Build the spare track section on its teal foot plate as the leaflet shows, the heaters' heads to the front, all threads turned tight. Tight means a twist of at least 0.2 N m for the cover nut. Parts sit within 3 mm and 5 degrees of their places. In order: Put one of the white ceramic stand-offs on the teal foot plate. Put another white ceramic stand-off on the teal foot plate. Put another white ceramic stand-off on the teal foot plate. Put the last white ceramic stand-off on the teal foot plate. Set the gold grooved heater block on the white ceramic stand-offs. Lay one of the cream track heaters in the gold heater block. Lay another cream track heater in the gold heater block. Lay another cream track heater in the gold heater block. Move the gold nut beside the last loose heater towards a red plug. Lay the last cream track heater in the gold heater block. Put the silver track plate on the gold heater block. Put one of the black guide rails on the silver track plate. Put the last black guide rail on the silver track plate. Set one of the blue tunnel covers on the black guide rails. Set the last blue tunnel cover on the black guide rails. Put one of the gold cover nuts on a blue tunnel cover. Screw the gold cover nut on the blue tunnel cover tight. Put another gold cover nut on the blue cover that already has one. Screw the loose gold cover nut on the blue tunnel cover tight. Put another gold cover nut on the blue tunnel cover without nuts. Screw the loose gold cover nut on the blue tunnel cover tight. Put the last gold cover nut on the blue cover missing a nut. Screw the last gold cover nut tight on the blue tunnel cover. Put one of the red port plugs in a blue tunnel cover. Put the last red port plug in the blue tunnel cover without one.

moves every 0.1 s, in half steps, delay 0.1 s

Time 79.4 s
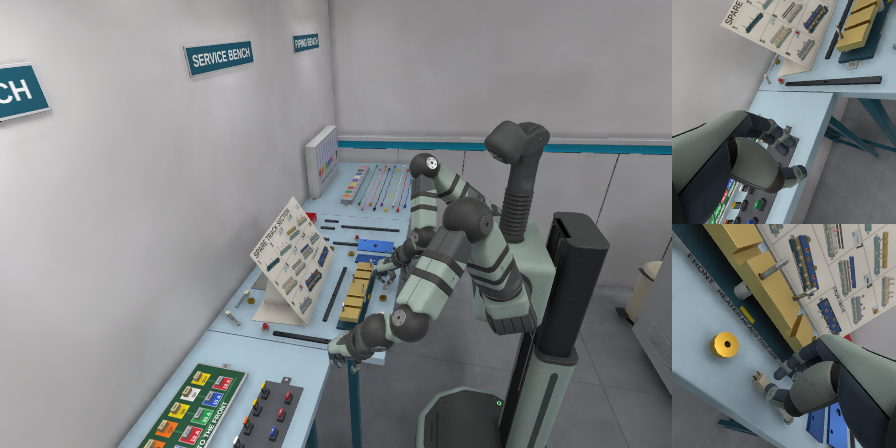C528 R533701509508598518409500542010t513523603i513555604m505537562r492534555e565600522 L496670395499600500575501434022t512478604i520443605m505443605r491466555e559583402

R504524501
R504526501
R503516503
hold
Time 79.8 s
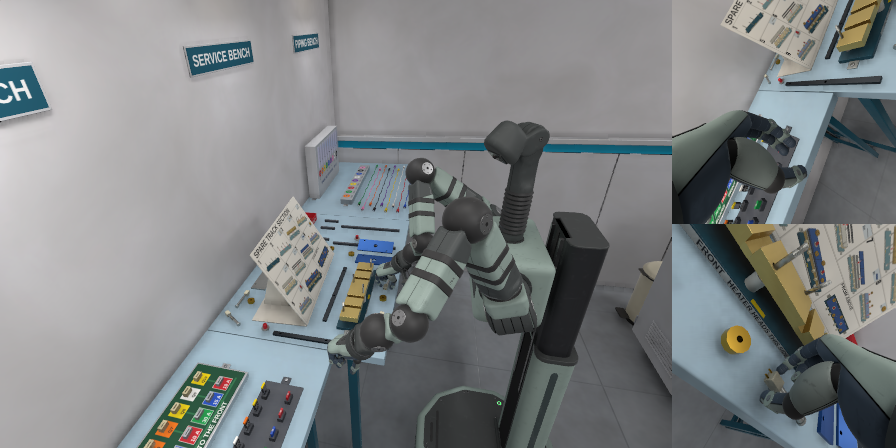C528 R534705509508598518409500542015t513520604i513558605m505537562r492534555e562603520 L496670395499600500575501434022t512478604i520443605m505443605r491466555e559583402

hold
Ri500501500
hold
Rt500503500i500497500
Rt500504500
Ri500496500
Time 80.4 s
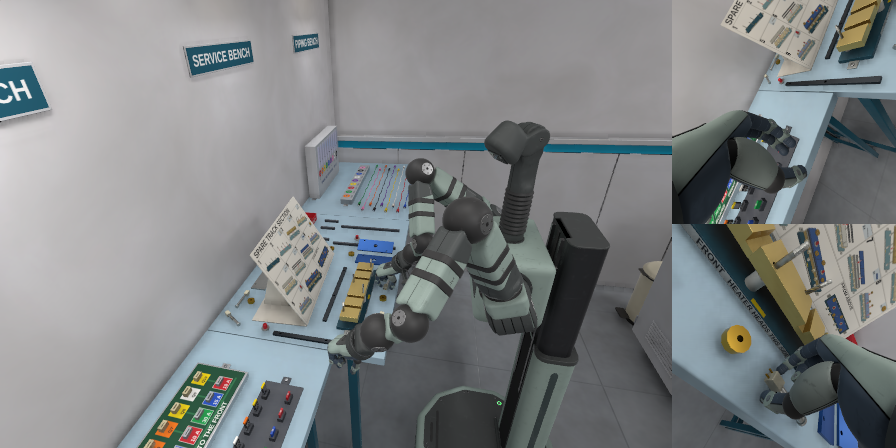C528 R534705509508598518409500542013t513522604i513558605m505537562r492534555e562603520 L496670395499600500575501434022t512478604i520443605m505443605r491466555e559583402

Rt500504500i500496500
Ri500495500
Rt500503500i500495500
R504504500t500503500i501494500
